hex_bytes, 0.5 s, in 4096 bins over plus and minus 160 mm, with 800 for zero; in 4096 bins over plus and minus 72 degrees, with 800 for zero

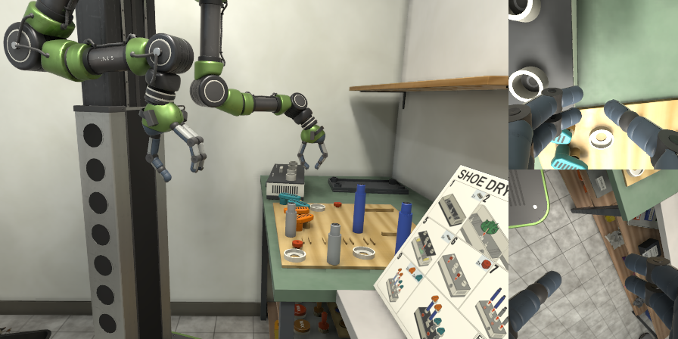R -153 157 737, 35 93 -12, 88 -37 -30, 60, tips 0 -39 145, 12 38 146, -12 38 146. L 223 259 1329, 2 100 0, 98 -1 -21, 20, tips 0 19 145, 12 -18 147, -12 -18 146. Base. Camera 396, 0 21 98, 100 -1 0

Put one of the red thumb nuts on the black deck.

7FF80480380080080086280080080080080080080080080048CBA3A2480C80680AD77800800800800800800800800800800800800
